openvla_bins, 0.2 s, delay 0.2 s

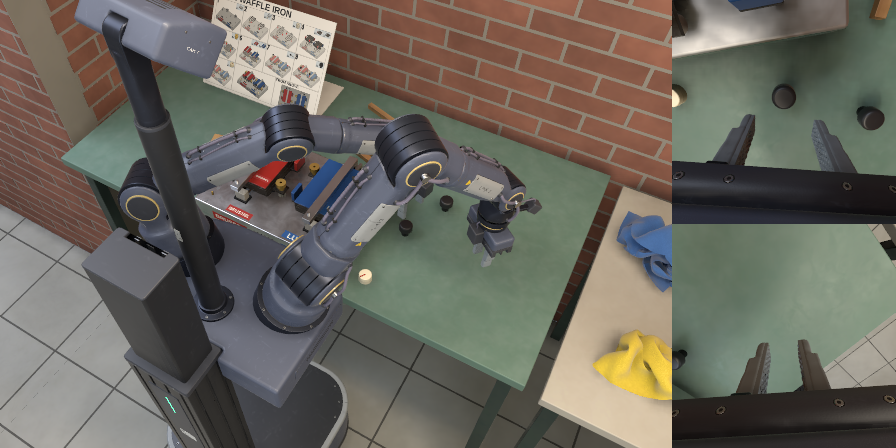R 324 69 1344, 2 62 79, 34 74 -59, 28. L 185 -45 1497, 1 60 80, 70 -57 43, 58. Base. Camera 2096, -1 -61 -79

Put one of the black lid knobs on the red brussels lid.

128 128 128 128 128 128 65 128 132 133 128 128 128 134 128 128 128
